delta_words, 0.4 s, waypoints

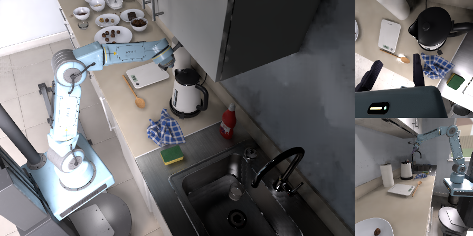R -24 797 936, 19 81 55, 83 16 -53, 72. Base. Camera 2025, 0 78 62, 100 -1 0

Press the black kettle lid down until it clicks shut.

R left 2 up 2 near 1 tipaway 0 B500500500
